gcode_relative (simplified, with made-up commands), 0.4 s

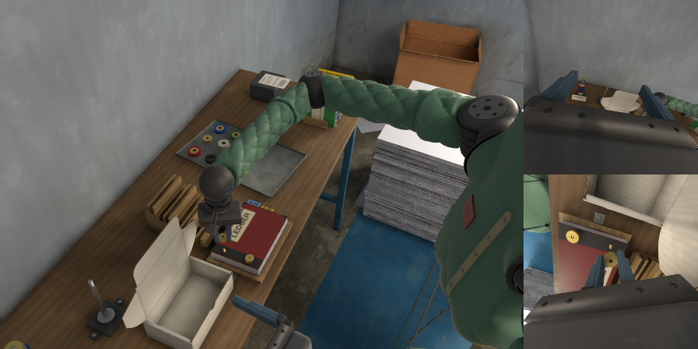R 707 -170 112, -1 0 -100, 99 15 -1, 23. L 629 323 507, 88 -48 -7, -47 -88 12, 110. Base. Camera 543 626 1116, 5 -72 -69, -100 -6 -1

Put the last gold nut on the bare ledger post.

T1 G91 G1 X-1.0 Y1.2 Z-21.1 A0.0 B0.0 C0.0 S0.0
